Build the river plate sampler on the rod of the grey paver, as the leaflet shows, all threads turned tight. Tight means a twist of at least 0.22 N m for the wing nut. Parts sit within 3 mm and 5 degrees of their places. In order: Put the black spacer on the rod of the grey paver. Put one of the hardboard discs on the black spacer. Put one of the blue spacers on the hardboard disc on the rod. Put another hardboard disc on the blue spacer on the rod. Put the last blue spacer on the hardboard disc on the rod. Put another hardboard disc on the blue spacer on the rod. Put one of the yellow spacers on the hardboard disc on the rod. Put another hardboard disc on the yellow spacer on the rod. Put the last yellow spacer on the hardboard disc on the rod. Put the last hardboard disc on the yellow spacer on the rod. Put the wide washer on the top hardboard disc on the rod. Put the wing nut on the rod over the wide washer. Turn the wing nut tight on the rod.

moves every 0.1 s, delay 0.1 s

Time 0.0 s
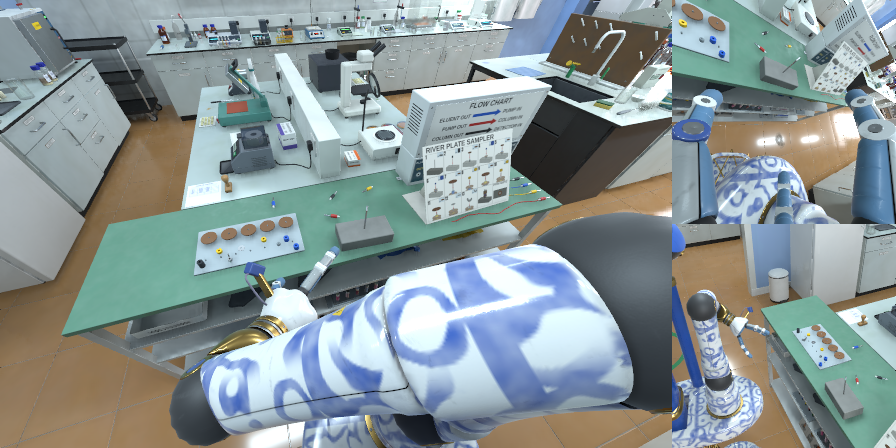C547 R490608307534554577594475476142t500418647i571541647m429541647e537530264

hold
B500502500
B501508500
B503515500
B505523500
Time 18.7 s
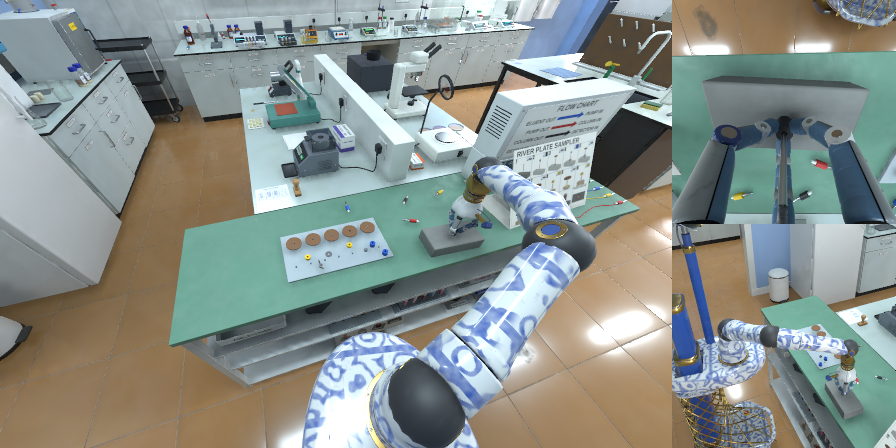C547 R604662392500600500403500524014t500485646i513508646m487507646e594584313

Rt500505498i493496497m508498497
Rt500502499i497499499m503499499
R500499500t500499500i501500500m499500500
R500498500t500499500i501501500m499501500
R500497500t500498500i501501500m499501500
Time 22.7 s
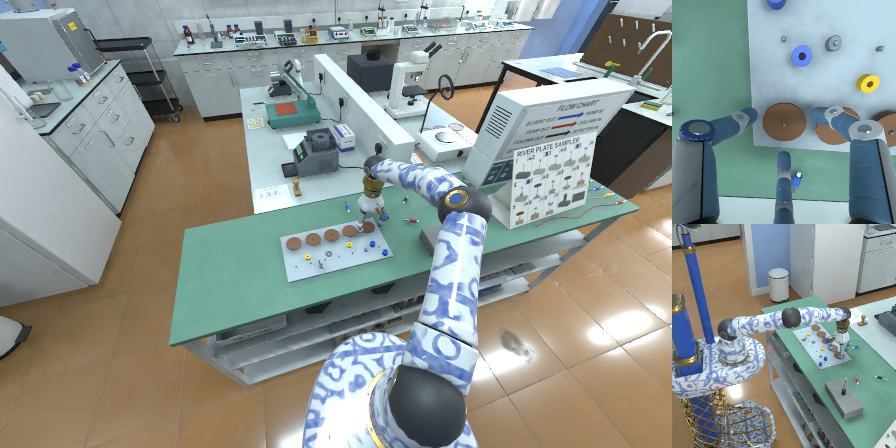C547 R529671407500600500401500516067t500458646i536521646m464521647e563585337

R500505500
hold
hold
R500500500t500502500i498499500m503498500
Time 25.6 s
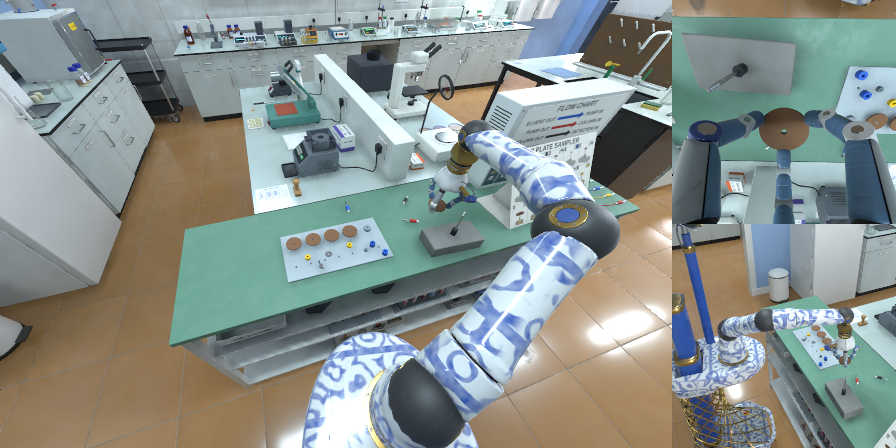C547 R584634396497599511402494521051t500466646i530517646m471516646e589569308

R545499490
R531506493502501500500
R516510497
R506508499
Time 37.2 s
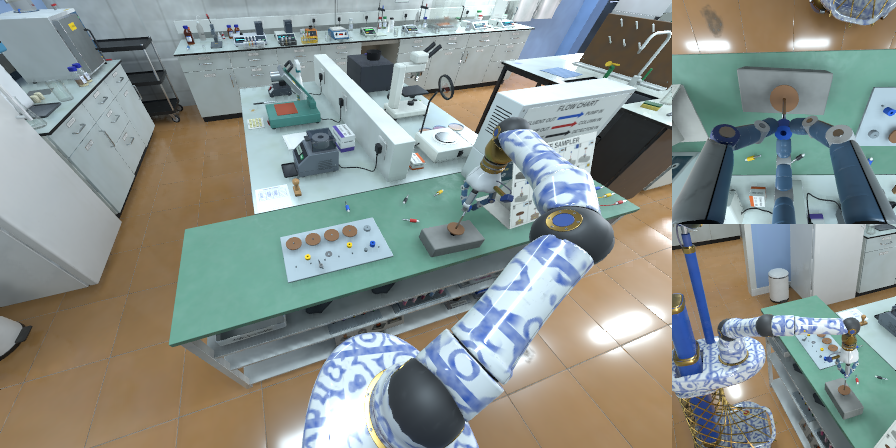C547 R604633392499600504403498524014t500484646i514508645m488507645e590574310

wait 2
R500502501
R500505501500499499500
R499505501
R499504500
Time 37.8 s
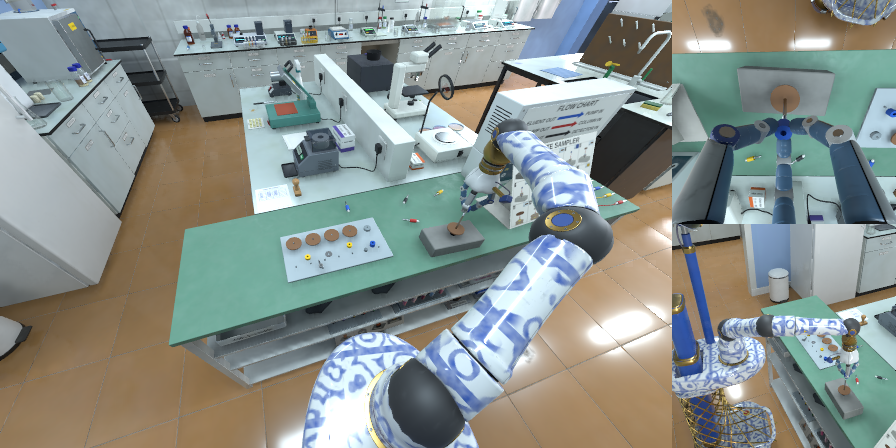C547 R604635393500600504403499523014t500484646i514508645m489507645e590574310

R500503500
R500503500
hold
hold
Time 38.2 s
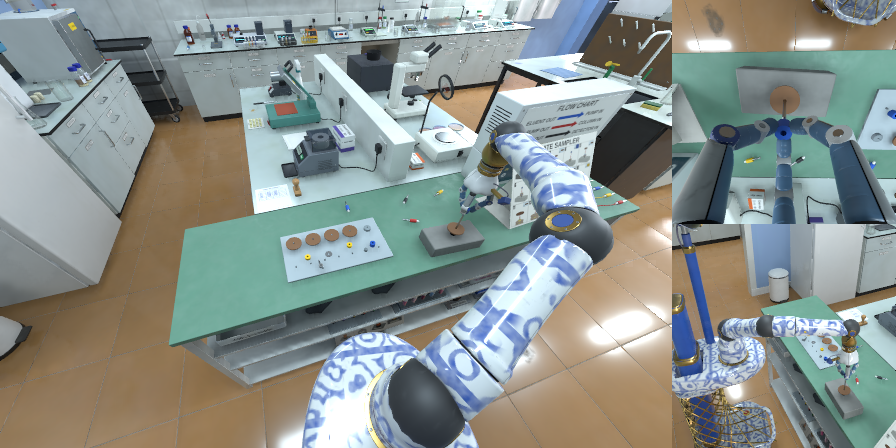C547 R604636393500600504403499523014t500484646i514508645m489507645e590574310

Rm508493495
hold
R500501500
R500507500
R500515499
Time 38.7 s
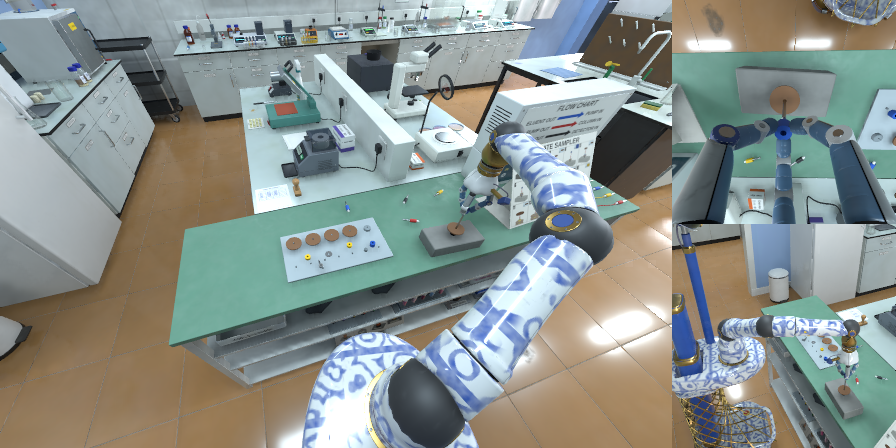C547 R604636393500600504403499523014t500484646i514508645m488506645e591574310

R500525499
R500532500
R500534500e509514500
R500531500
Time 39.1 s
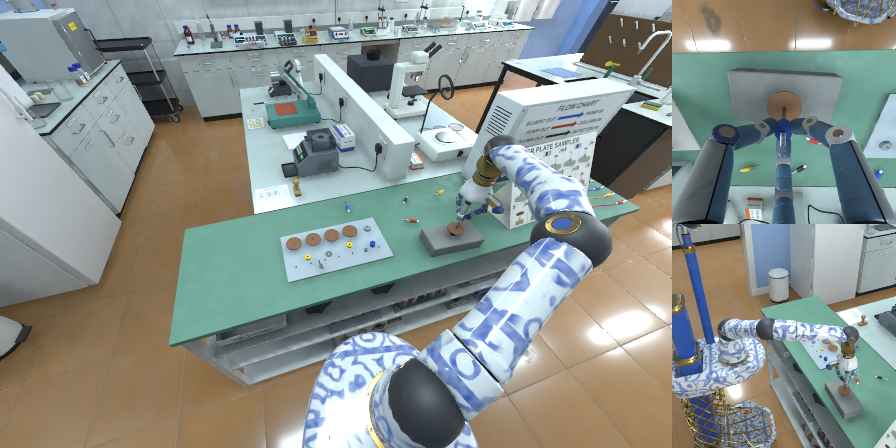C547 R604646393500600504403499523014t500484646i513508645m488506645e592577310

R500521500
R500512500i493494496
R500505499
hold
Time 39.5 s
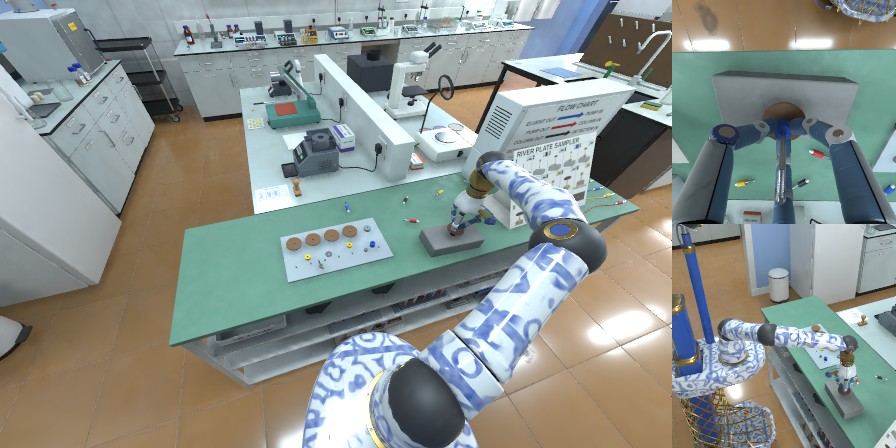C547 R604657393500600504403499523014t500484646i513508645m488506645e595582311

hold
Rt500507497i495495497m507495496
R500499500t500502499i498498499m502498499
R500498500t500499500i501500500m499500500
R500497500t500499500i501501500m499501500
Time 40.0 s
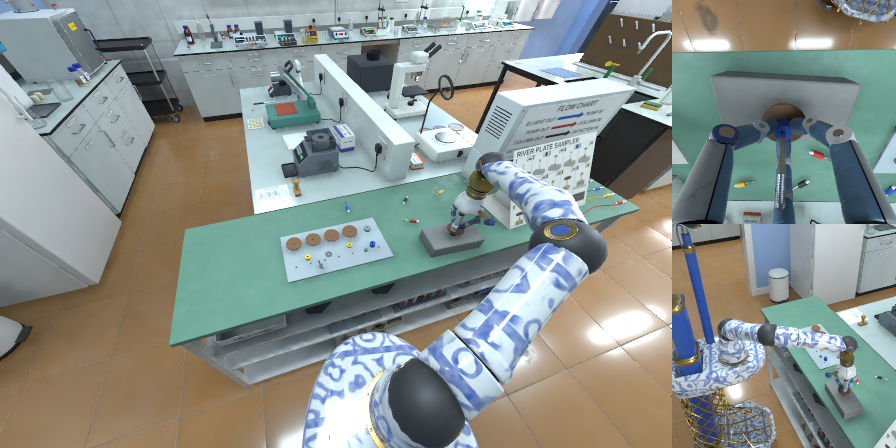C547 R604657393500600504403499523015t500483646i514508645m488507645e595582311

R500491500t500498500i502501500m499501500
R500483500t500498500i502501500m498501500
R500470500t500494500i505503500m494503500
R498458500t500489501i511506501m488507501
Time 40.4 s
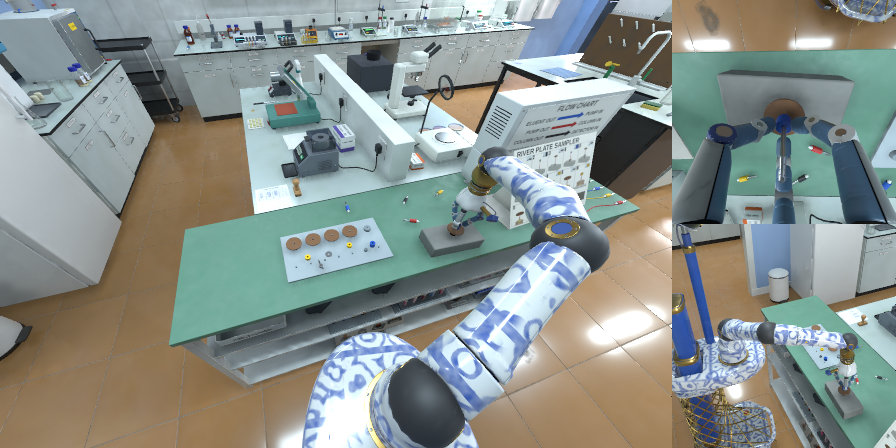C547 R604651393500600504403499524020t500480646i516509645m486508645e594580311

R490454501t500484501i515509501m484509501
R480459502t500483500i517510501m483510501e488485501
R465477504t500488500i511507501e489488502
R453495505499499500500i506504500e488490504
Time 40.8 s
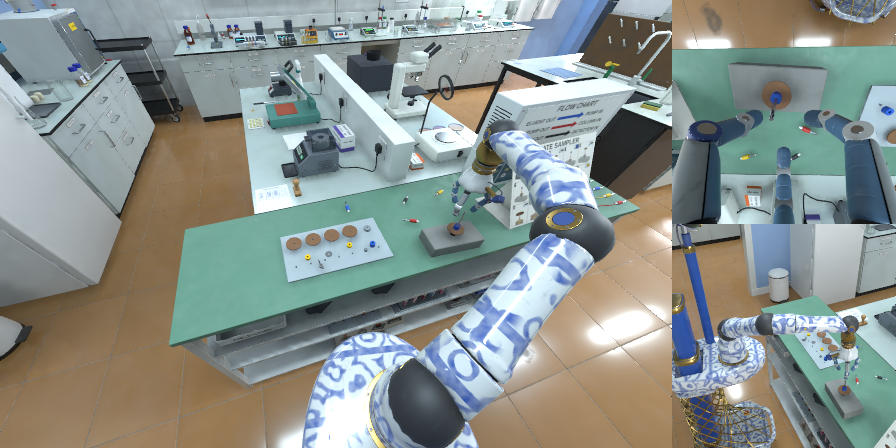C547 R598633393500600504403499523058t500462647i532519646m468518647e590572310

R447507506499498501500m497502500e488493507
R447512506e488496509
R447514506500498500500i501500500e487497511
R447514505e486499512
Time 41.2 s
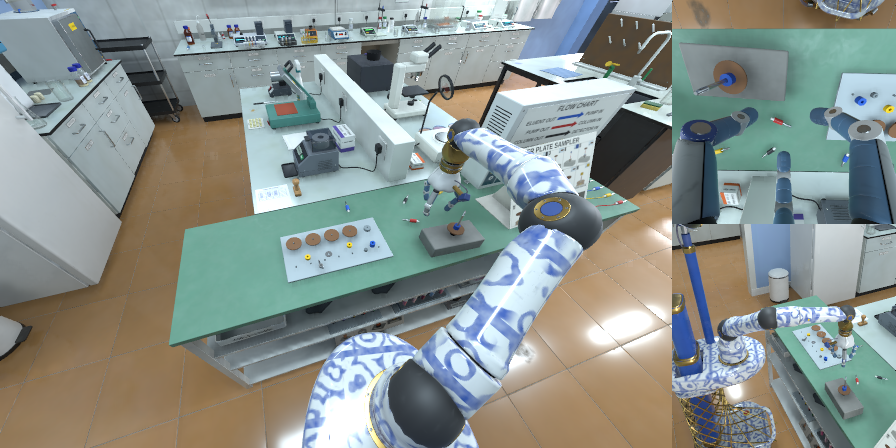C547 R575637396500600503402500522067t500458647i536521646m464520647e584569313

R448514505499499501500
R448514505499499501500
R448514505500498501500
R448514505500498501500
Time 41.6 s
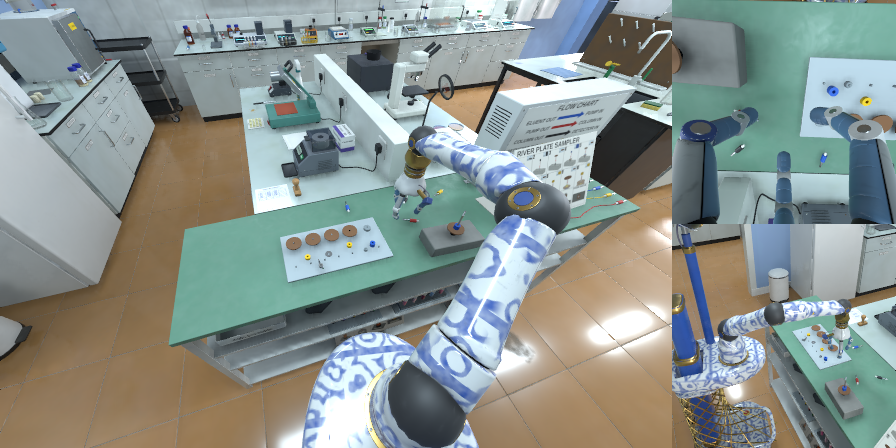C547 R552643398500600502402500520067t500458647i536521646m464520647e577569319

R448514505e479507520
R448514506499499500500e478510520
R447515505499498500500
R449516505
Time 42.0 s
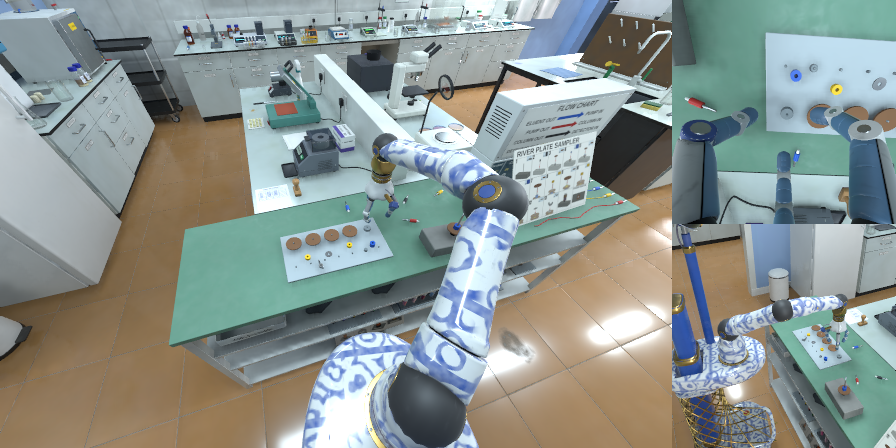C547 R530649400500600500402500518067t500458647i536521646m464521647e567572328

R455521504500499500500
R465525504
R480524502500499501500
R493517500
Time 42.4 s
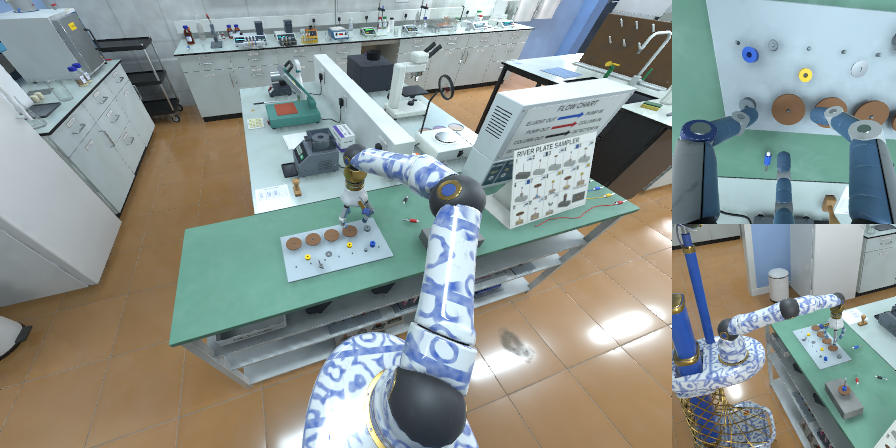C547 R512659402501600499401501516067t500458647i536521646m464521647e556577336

R500509499
R500503500
hold
hold
hold
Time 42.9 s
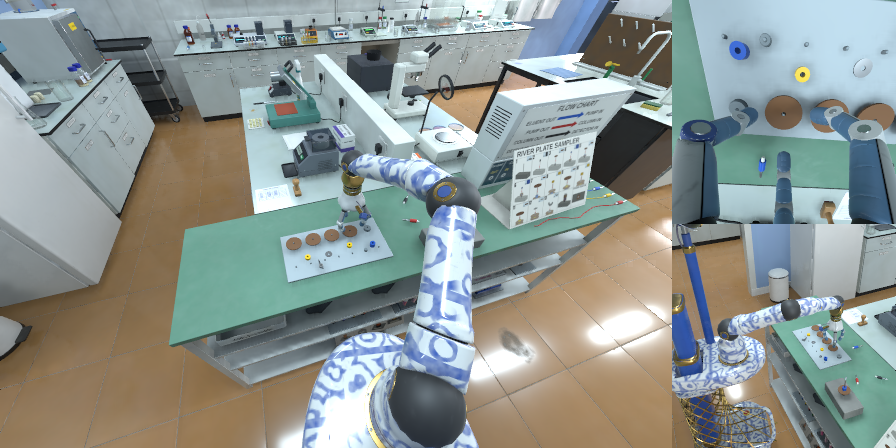C547 R512663402500600500401500516067t500458647i536521646m464521647e555579337

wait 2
R501504500
R501509499e504507502
R500515499
R500518500
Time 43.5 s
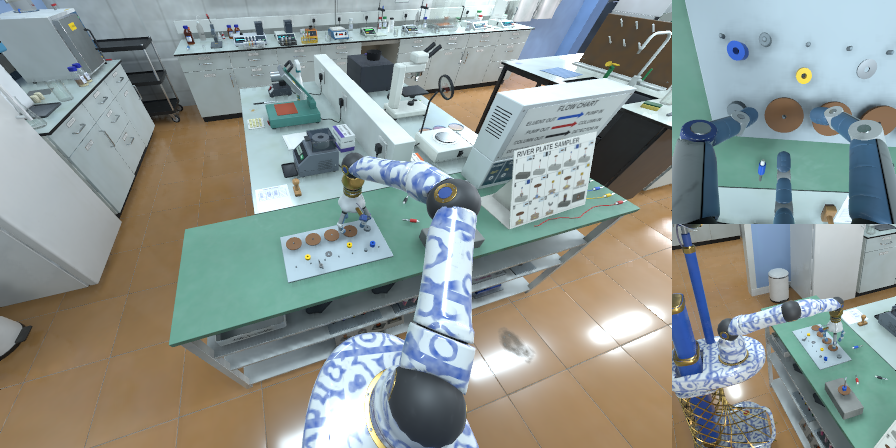C547 R512665402500600500401500516067t500458647i536521646m464521647e556581337

R500518500
R500516500
R500511499
R500508500
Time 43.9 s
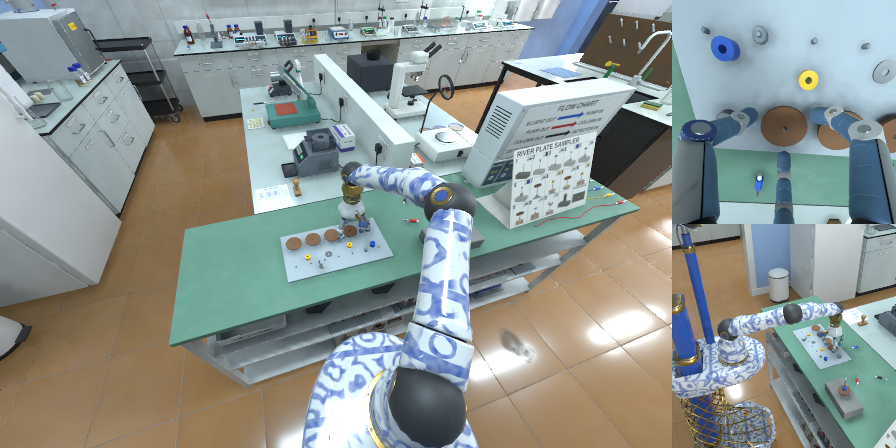C547 R512673402500600500401500516067t500458647i536521646m464521647e556584339

hold
hold
hold
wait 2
Rt500505500i496498500m505498500
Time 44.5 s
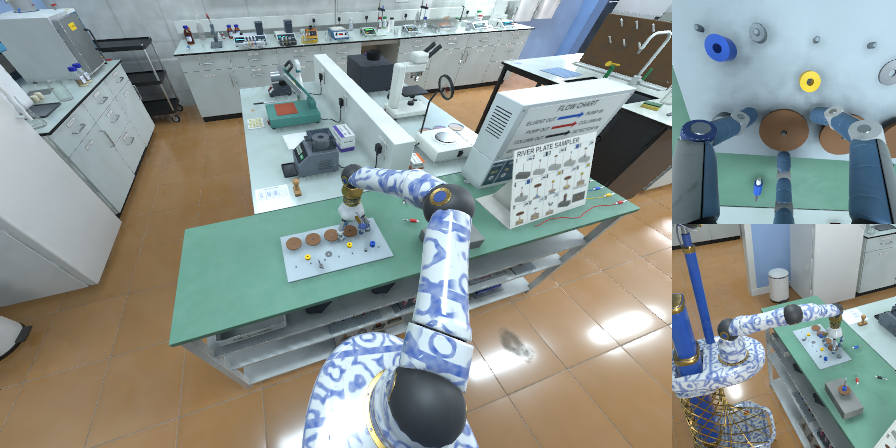C547 R512674402500600500401500516067t500458647i536521646m464521647e556585339

hold
Rt500505500i496498500m504498500
Rt500505500i496498500m504497500
Ri496498500
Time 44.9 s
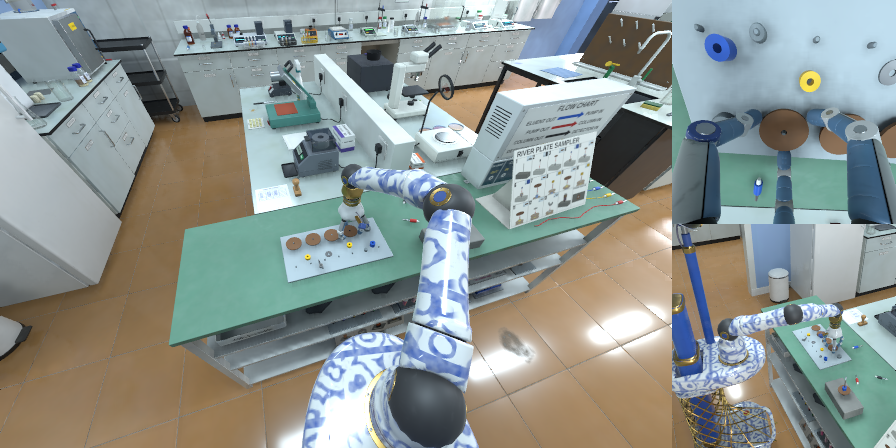C547 R512674402500600500401500516058t500464647i533519647m468519647e556585339

Rt500506498i493496498m508495498
Rt500512496i485491495m516491494
Rt500515495i482489493m519489492
R500498499t500512496i484491494m516491494
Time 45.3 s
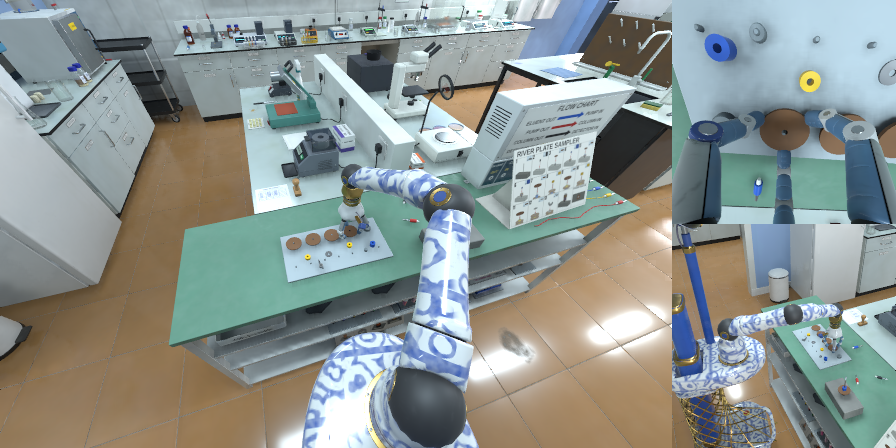C547 R512674402500600500401500516051t500467646i530517646m471517646e556585339

R500493500t500511497i486492495m514492495
R500485500t500510497i488493496m513493496
R500476500
R507468499t500509497m512494496
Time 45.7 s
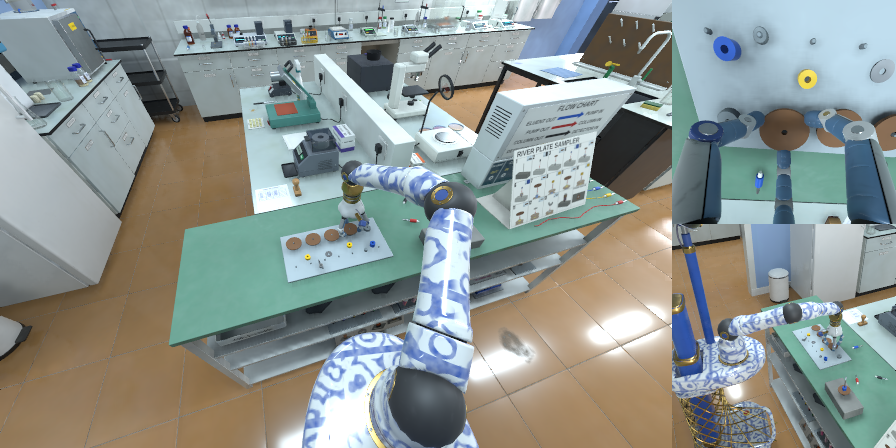C547 R512670402500600500401500516051t500467646i530517646m471516646e556584339

R518462498501500500500i489493496e512481487
R530464497501501500500i489493497e520481483
R542473496501501500500e526484480
R548480495502501501500e529486478
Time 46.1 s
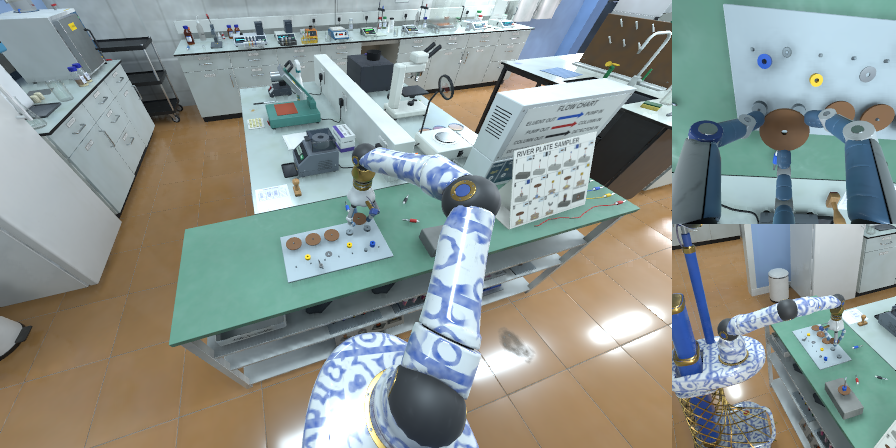C547 R521655401500600502401499516051t500467646i530517646m471517646e561576333

R550483494502501501500t500510497i487493496m512493496e528488477
R550483494502501501500e526490478
R549483495501501501500e524492478
R550483495501502500500e521493479
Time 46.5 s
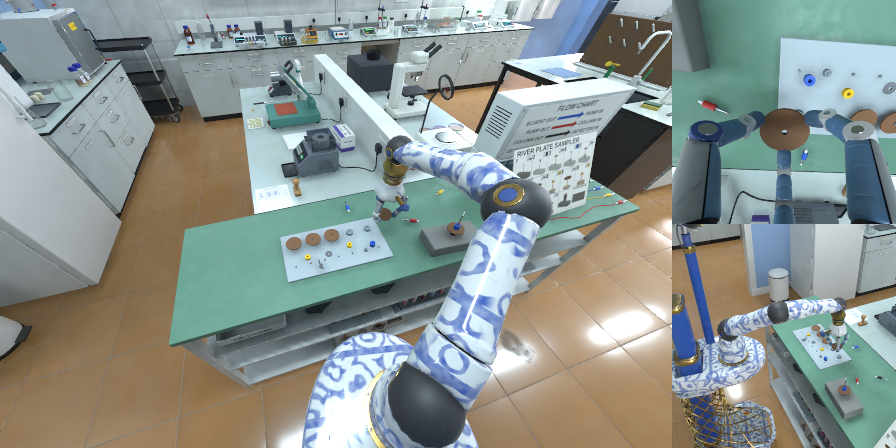C547 R543647399498600505402497518051t500467646i530517646m471517646e573570323

R550483495502502500500e520495479
R549483494502501500500
R550483494502501501500
R549483495502502501500
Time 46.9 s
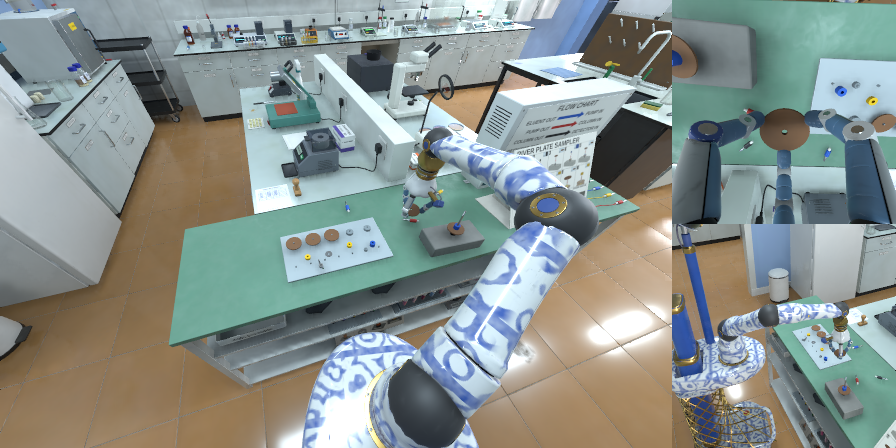C547 R564640396497600508402496519051t500467646i530517646m471517646e582567314

R550484495502502500500
R551487494502501500500e516504486
R551491494502501500500e516508488
R550495494502502500500e514509491
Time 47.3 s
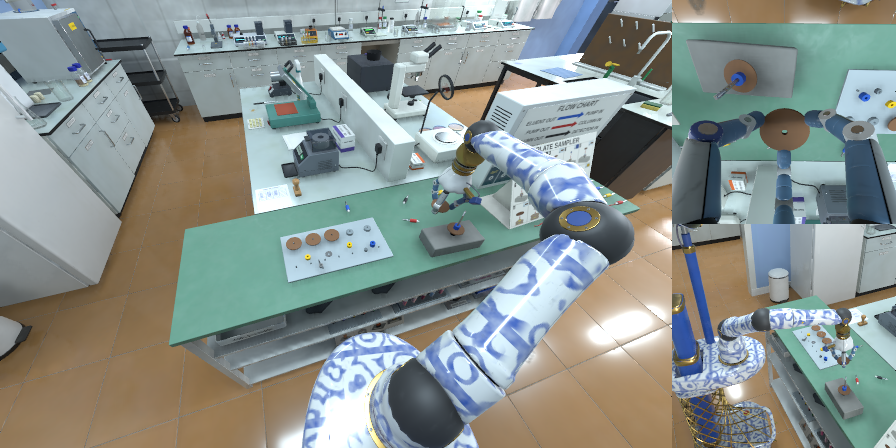C547 R586634394496599512402494521051t500467646i530517646m471517646e589568306

R545498494
R534504495501501500500
R520509498501501500500
R508509500
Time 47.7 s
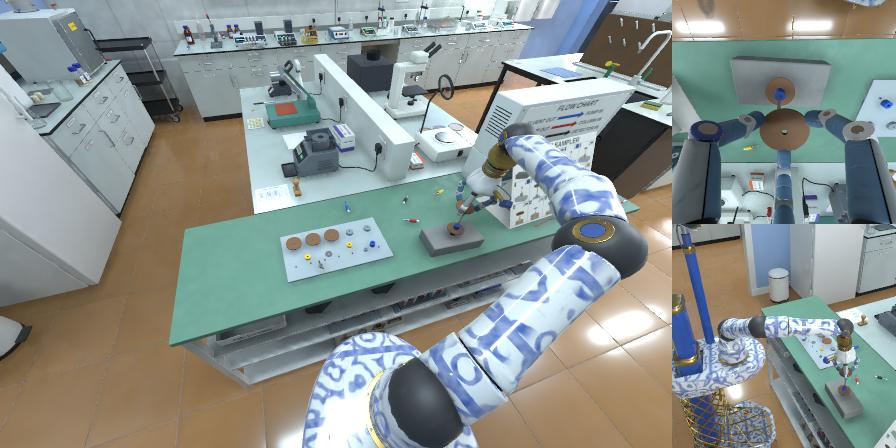C547 R603634392495599514403492523051t500467646i530517646m471517646e594571303

hold
hold
R500499499501500500500
hold
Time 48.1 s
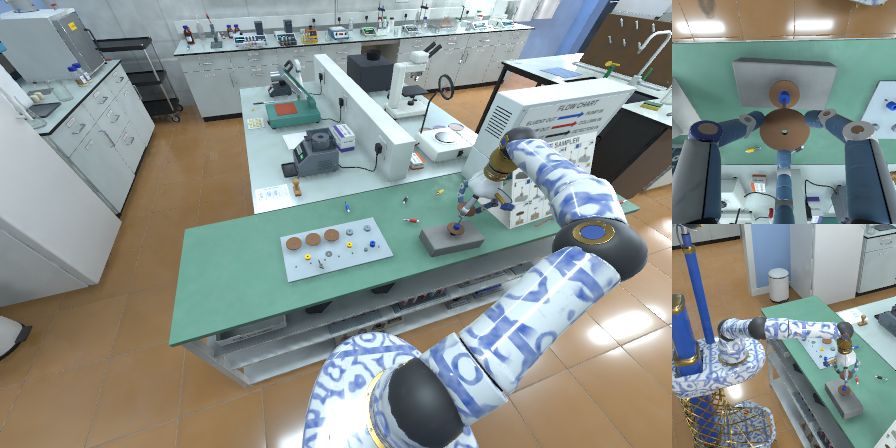C547 R604635392496599515403492523051t500467646i530517646m471517646e595572303

R500500500
hold
hold
hold
R500503500t500509498i488492496
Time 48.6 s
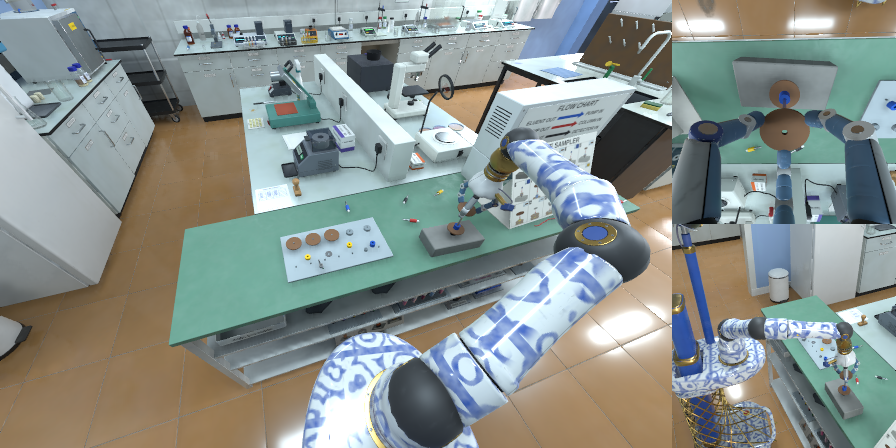C547 R604635392496599515403492523051t500467646i530517646m471517646e595572302

R501506501
R501506501
R500504500
Ri488493496m511494496
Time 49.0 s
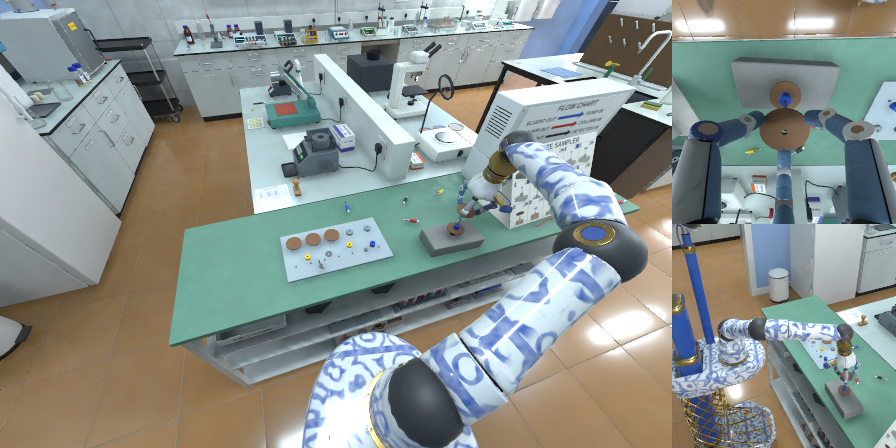C547 R605638392495599515403492523051t500467646i530517646m471517646e595573303

Rt500508498i489493497m511494497
R500500500m510494497
hold
Ri490494497m510495497
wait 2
R500505500m509495497
R500512499
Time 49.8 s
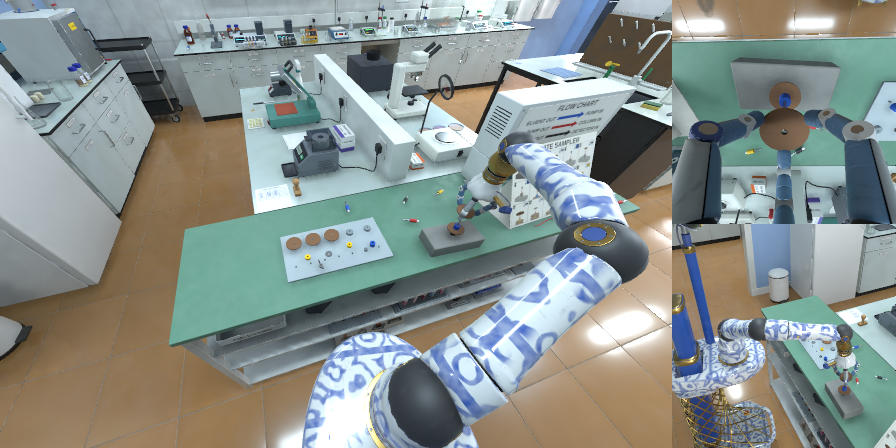C547 R605638392496599515403492523052t500466646i530517646m471517646e595573303

R500521499t500507498
R500527499
R500528500
R500523500e506511503
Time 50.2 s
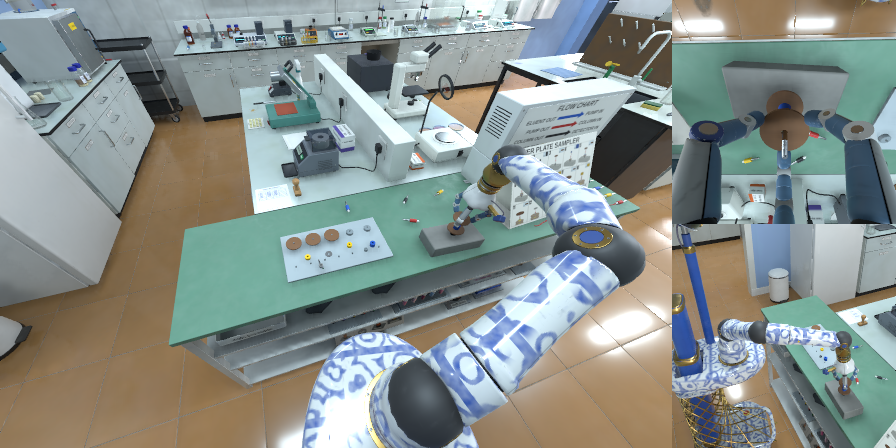C547 R605648392496599515403492523052t500467646i530517646m471517646e597576303

R500516500e505509502
R500509500500500500500
R499504499
hold
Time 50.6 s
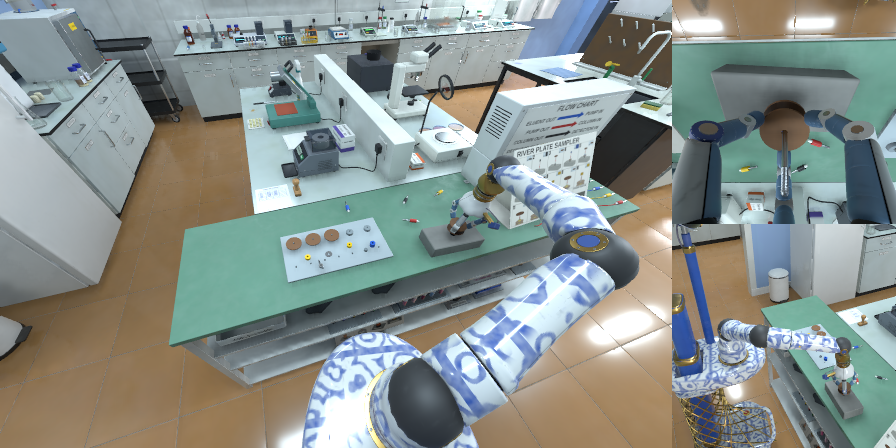C547 R605654392495599515403492523052t500466646i530517646m471517646e599579303

R500500500
Rt500508498m511494497
Rt500506499i492495498m508496498
R500499500t500502499i497498499m503498499
R500498500t500499500i501500500m499500500
Rt500499500i501501500m499501500
R500498500t500498500i501501500m498501500
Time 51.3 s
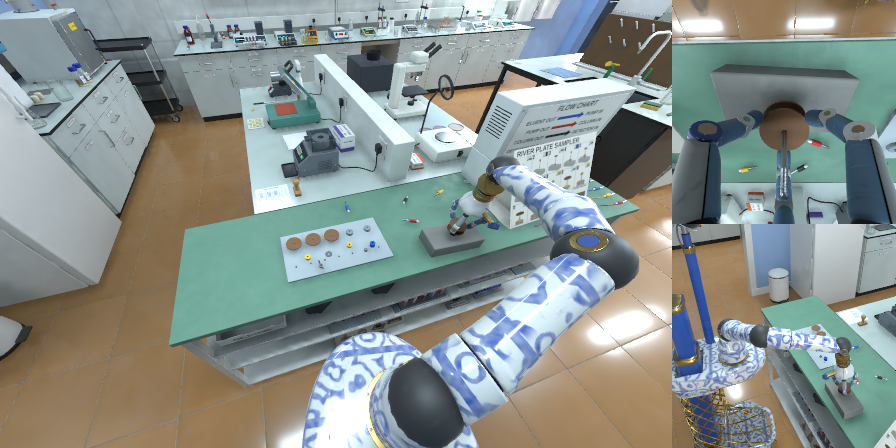C547 R604654392495599515403492523054t500465647i531518646m470517646e599579303

R500496500t500498500i502501500m498501500
R500494500t500495500i504502500m496502500
R500493499m497502500
R500493500m497502500
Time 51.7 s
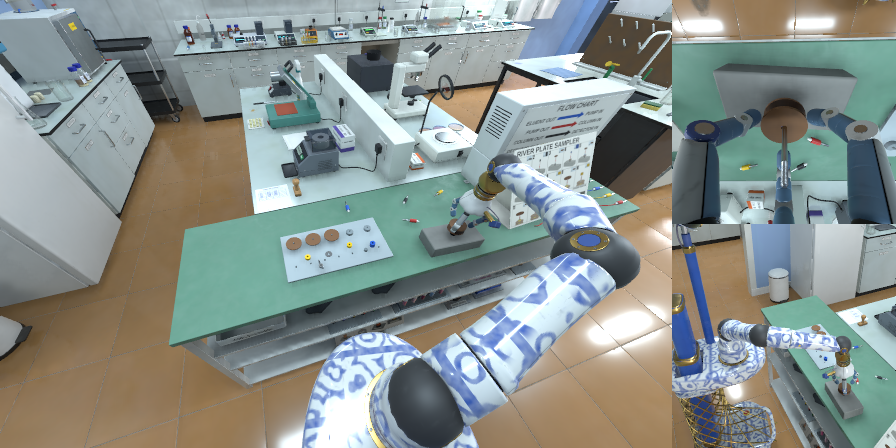C547 R605652392495599515403492523061t500461647i534519646m467519646e598579303

R500496500
hold
hold
R500492500t500506500i495498500m505498500
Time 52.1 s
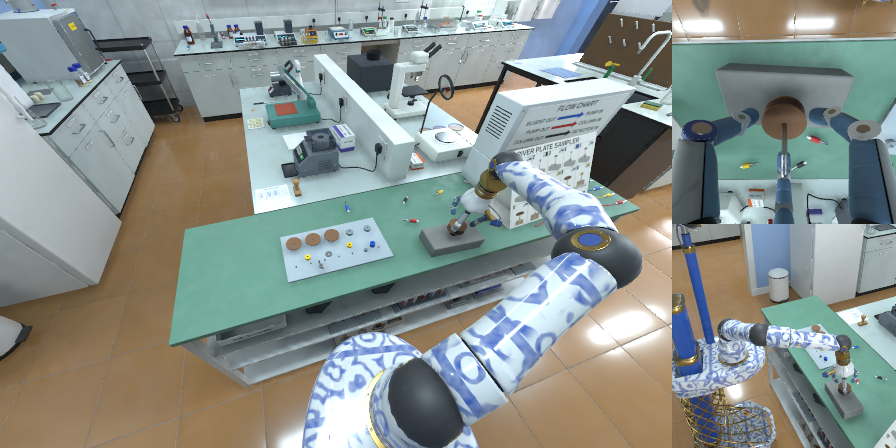C547 R605651392495599515403492523065t500460647i535520646m465520646e598578303

R500483500t500511500i491495500m510495500
R499469500t500512500i490494500m510494500
R496459500499499500500t500511500i490494500m510494500
R480464499499496500500t500505500i496498500m504498500e490485500
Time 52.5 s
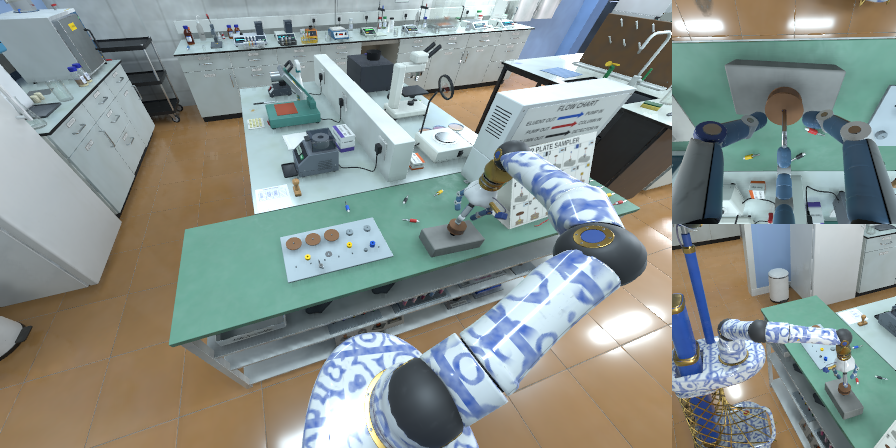C547 R604641392495599515403492523044t500471647i527515646m474515646e596575303

R462479498498493499500t500503500i496498500m504498500e490486499
R452495497497492499500t500503499i497498499m503498499e490488501
R448507497497491499500t500507498i491495497m508495497e490490503
R448516496498490499500t500501500i499500500m500499500e491494506
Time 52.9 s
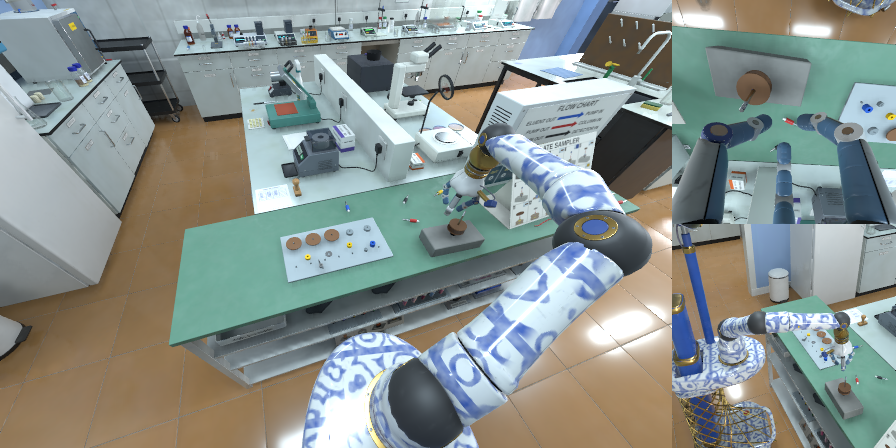C547 R588634391496599512401494513032t500477646i521512646m479512646e592568303

R449520496498490499500t500504499i495497499m505497499e492498509
R450522497497490499500t500497501i503501502m498502502
R449522497497490499500
R449522496498491499500
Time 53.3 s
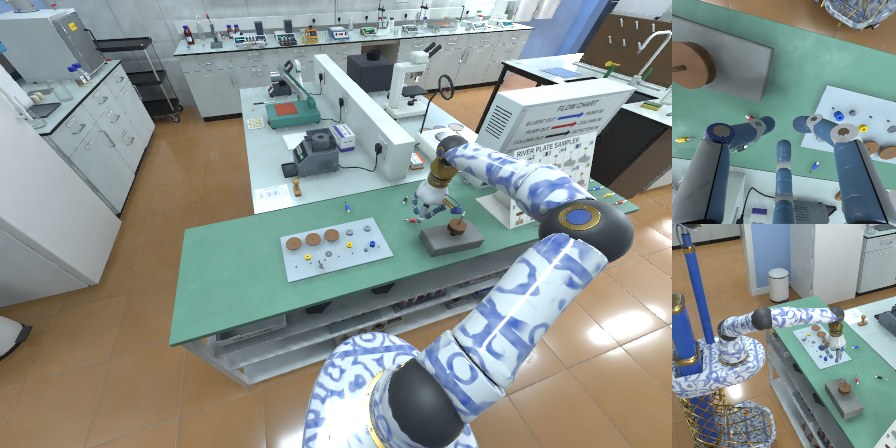C547 R565643389497600507400497498027t500478646i519511646m481511646e588567306

R450521496498491499500
R450521497497490499500m499500500e486508521
R451523497497490499500e485511523
R457528497498490499500e485512523
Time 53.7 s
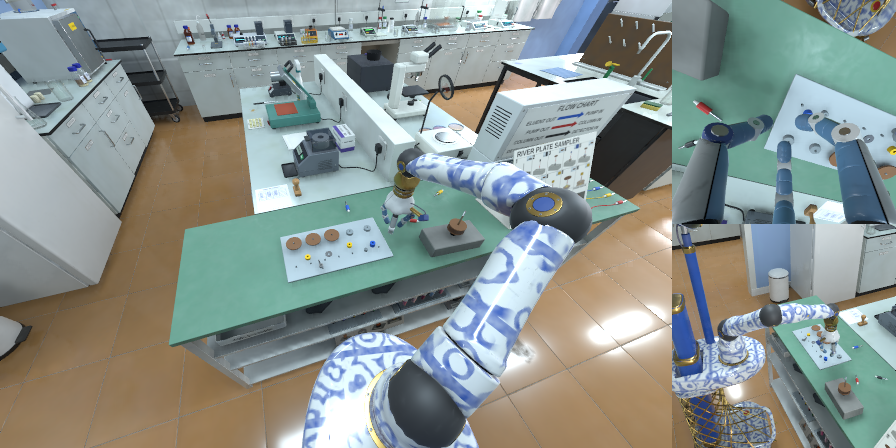C547 R544653388499600503401499484031t500476646i521512647m480512647e581568315

R466530497498491499500e487514521
R481526498498494500500
R494519499499496500500
R499509500
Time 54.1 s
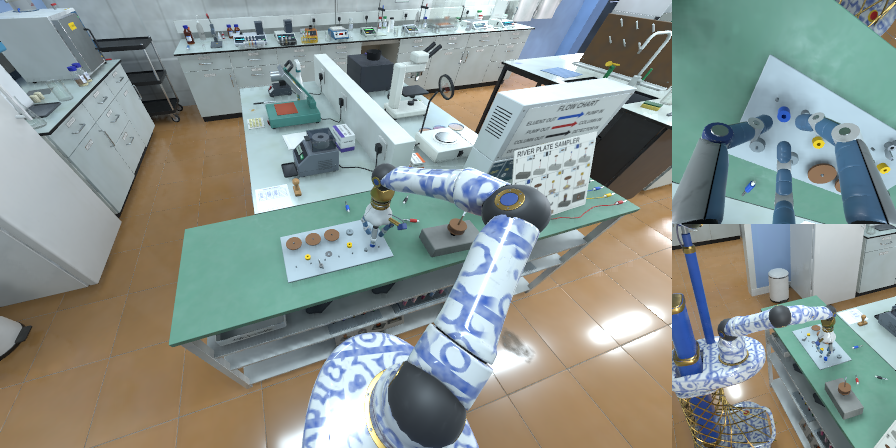C547 R532665387500600500404500473031t500476646i521512647m479512647e576574324

hold
hold
hold
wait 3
R500505500
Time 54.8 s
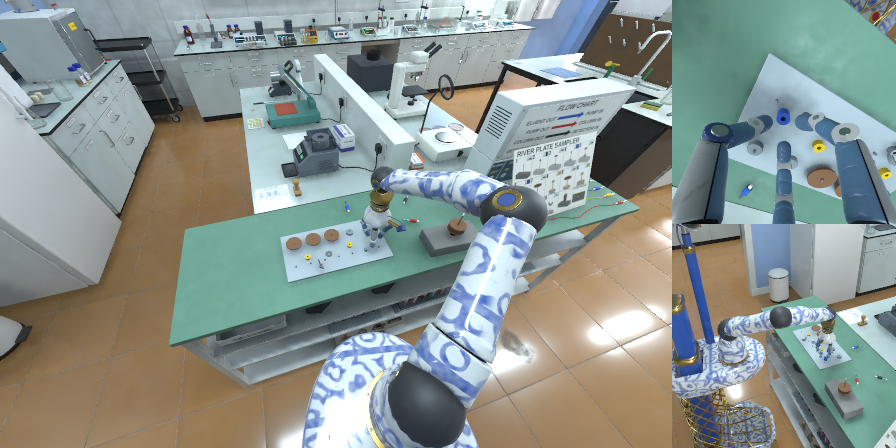C547 R532666387500600500404500472031t500476646i521512647m479512647e576575325

R501511500
R501515500
R500516500
R500514500
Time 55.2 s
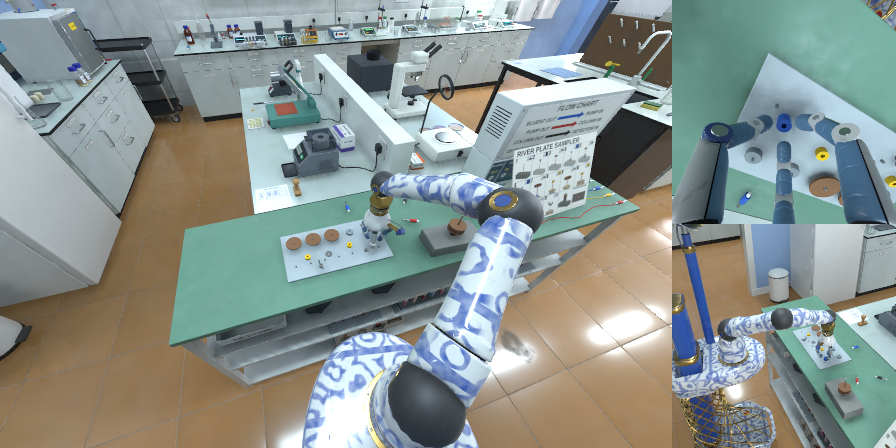C547 R532671387500600500404500472031t500476646i521512647m479512647e576577326

R500509500
R500504500
hold
hold
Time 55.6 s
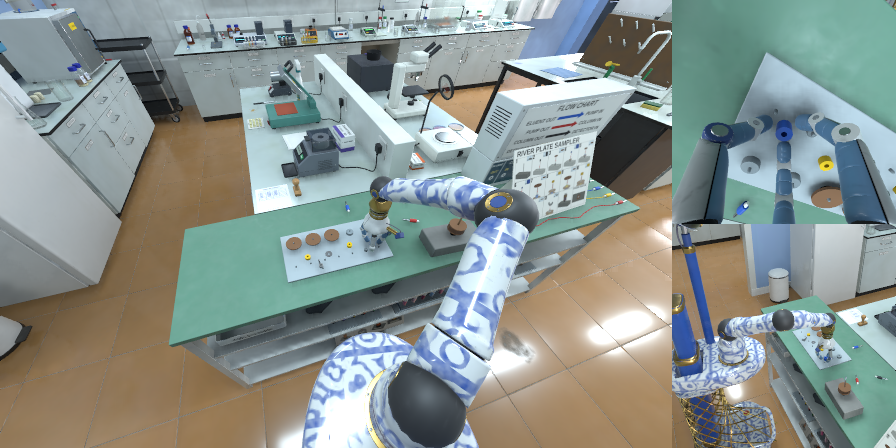C547 R532675387500600500404500472031t500476646i521512647m479512647e576579327

hold
Rt500505500i495498500m504498500
hold
Rt500505500i495497500m504498500
Rt500501500i499499500
Rt500505498i493496497m507496497
